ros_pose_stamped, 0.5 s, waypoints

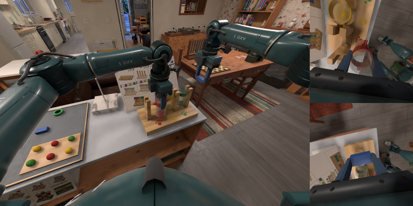R 603 -245 1082, 0 0 -100, -92 -39 0, 50. L 457 -24 1040, 0 -3 -100, -92 -38 1, 46. Base. Camera 113 0 1350, 74 0 -67, 0 -100 0
right_pose: {position: {x: 0.6031, y: -0.2446, z: 1.0820}, orientation: {x: 0.834, y: -0.551, z: 0.000, w: 0.001}}
right_gripper: {position: 0.0504}
left_pose: {position: {x: 0.4566, y: -0.0242, z: 1.0403}, orientation: {x: 0.832, y: -0.555, z: 0.007, w: 0.014}}
left_gripper: {position: 0.0464}
base: {forward: 0.0000, left: 0.0000, turn_left: 0.000}

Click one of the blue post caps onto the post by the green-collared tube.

right_pose: {position: {x: 0.6031, y: -0.2439, z: 1.0820}, orientation: {x: 0.834, y: -0.551, z: 0.000, w: 0.001}}
right_gripper: {position: 0.0404}
left_pose: {position: {x: 0.4776, y: -0.0135, z: 1.0401}, orientation: {x: 0.834, y: -0.552, z: 0.008, w: 0.014}}
left_gripper: {position: 0.0367}
base: {forward: -0.0001, left: 0.0002, turn_left: 0.000}
